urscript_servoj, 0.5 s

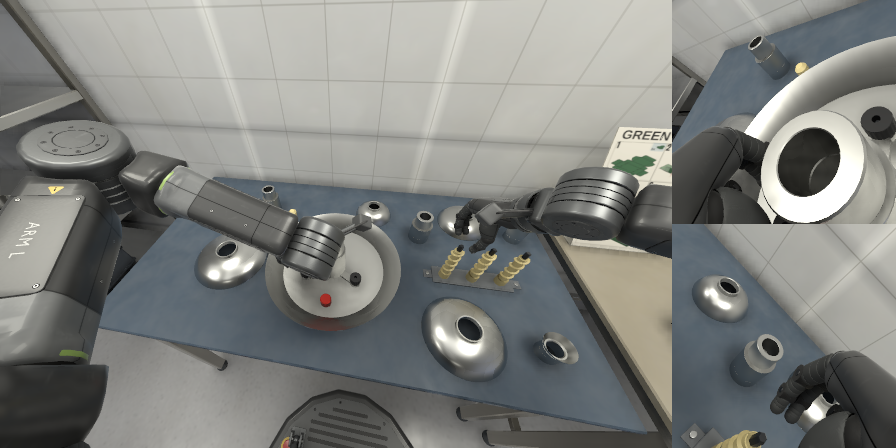R joints 121 58 -115 119 68 -55 55, 503 -210 165, 0 1 -100, 97 25 0, 34, tips 15 22 125, 24 71 125, 7 71 125, -10 40 66, -21 39 59. L joints 110 30 -110 129 66 -102 142, 412 141 112, 0 0 -100, -73 -69 0, 31, tips 19 -24 125, 24 -70 126, 6 -70 125, -10 -40 66, -22 -39 60. Torso joints 194. Base. Head 10 39. Camera 151 13 557, 66 14 -74, 17 -98 -3
servoj([2.1152, 1.0168, -2.0013, 2.0843, 1.1821, -0.9599, 0.9669]) # right
rq_move(165) # right
set_thumb([0.015, 0.022, 0.125]) # right
set_index([0.024, 0.071, 0.125]) # right
set_middle([0.007, 0.071, 0.125]) # right
set_ring([-0.010, 0.040, 0.066]) # right
set_little([-0.021, 0.039, 0.059]) # right
servoj([1.9150, 0.5279, -1.9175, 2.2523, 1.1466, -1.7784, 2.4736]) # left
rq_move(172) # left
set_thumb([0.019, -0.024, 0.125]) # left
set_index([0.024, -0.070, 0.126]) # left
set_middle([0.006, -0.070, 0.125]) # left
set_ring([-0.010, -0.040, 0.066]) # left
set_little([-0.022, -0.039, 0.060]) # left
set_torso([0.194])
set_base([0.000, 0.000, 0.0000])
set_head([0.1751, 0.6818])

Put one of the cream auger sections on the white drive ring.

servoj([2.1159, 1.0148, -2.0008, 2.0853, 1.1813, -0.9618, 0.9697]) # right
set_thumb([0.015, 0.022, 0.124]) # right
set_middle([0.007, 0.072, 0.125]) # right
servoj([1.9128, 0.5402, -1.9173, 2.2659, 1.1413, -1.7821, 2.4774]) # left
rq_move(205) # left
set_thumb([0.008, -0.025, 0.124]) # left
set_index([0.024, -0.071, 0.125]) # left
set_middle([0.006, -0.071, 0.125]) # left
set_little([-0.021, -0.039, 0.059]) # left
set_base([0.000, 0.000, 0.0001])
